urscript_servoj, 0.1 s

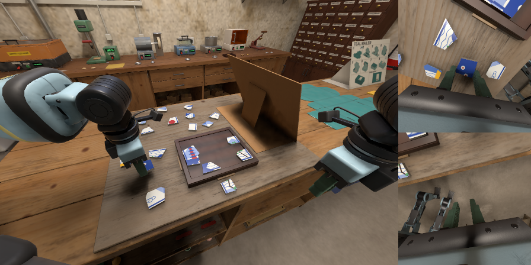R joints 135 55 -84 125 -76 99 42, 414 -229 104, 0 0 -100, 50 -87 0, 25. L joints 133 54 -89 126 98 -94 25, 422 219 64, 1 0 -100, -74 -67 -1, 40. Torso joints 299. Base. Head 10 41. Camera 229 15 388, 74 13 -66, 17 -99 0
servoj([2.3514, 0.9562, -1.4581, 2.1858, -1.3251, 1.7287, 0.7327]) # right
rq_move(196) # right
servoj([2.3168, 0.9349, -1.5513, 2.1989, 1.7168, -1.6332, 0.4372]) # left
rq_move(161) # left
set_torso([0.299])
set_base([0.000, 0.000, 0.0000])
set_head([0.1729, 0.7199])

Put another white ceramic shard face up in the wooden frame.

servoj([2.3080, 0.8484, -1.5200, 2.1590, 1.7248, -1.6511, 0.1963]) # left
rq_move(184) # left
set_base([0.000, 0.000, -0.0005])
